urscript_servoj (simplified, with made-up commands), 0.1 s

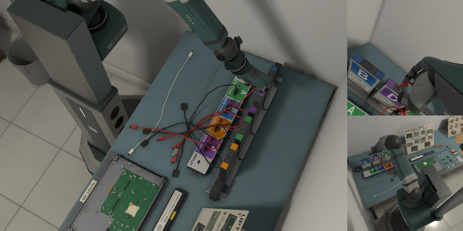R joints 82 44 99 -2 6, 169 -613 200, 7 -1 -100, 6 -100 1, 0, tips 17 36 107, 19 53 110, 6 45 63. Torso joints 769. Base. Camera -540 -817 1431, 34 29 -89, 53 -85 -7
servoj([1.4242, 0.7725, 1.7354, -0.0282, 0.1117])
rq_move(255)
set_thumb([0.017, 0.036, 0.107])
set_index([0.019, 0.053, 0.110])
set_middle([0.006, 0.045, 0.063])
set_torso([0.769])
set_base([0.000, 0.000, 0.0000])

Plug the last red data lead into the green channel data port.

servoj([1.3927, 0.7418, 1.8616, -0.1694, 0.1743])
rq_move(253)
set_thumb([0.021, 0.059, 0.091])
set_index([0.024, 0.031, 0.091])
